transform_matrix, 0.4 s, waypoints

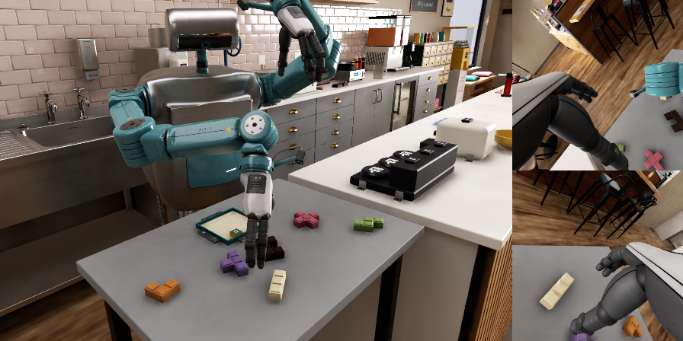R 665 -145 92, -1 0 -100, 79 -62 0, 87, tips 15 -4 124, 21 98 125, 4 98 125. L 524 36 387, 0 0 -100, -100 0 0, 96, tips 15 12 123, 21 -106 124, 4 -106 125. Camera 1190 -451 470, -81 46 -35, 50 86 -2
right matrix: 0.618 0.787 -0.006 0.665 0.787 -0.618 -0.005 -0.145 -0.008 -0.002 -1.000 0.092; gripper: 0.087; thumb: 0.015 -0.004 0.124; index: 0.021 0.098 0.125; middle: 0.004 0.098 0.125
left matrix: 0.001 -1.000 -0.001 0.524 -1.000 -0.001 0.000 0.036 0.000 0.001 -1.000 0.387; gripper: 0.096; thumb: 0.015 0.012 0.123; index: 0.021 -0.106 0.124; middle: 0.004 -0.106 0.125

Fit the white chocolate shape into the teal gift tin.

right matrix: 0.667 0.745 0.004 0.690 0.745 -0.667 0.000 -0.122 0.003 0.003 -1.000 0.046; middle: 0.004 0.097 0.125
left matrix: 0.001 -1.000 -0.001 0.524 -1.000 -0.001 -0.001 0.036 0.001 0.001 -1.000 0.387
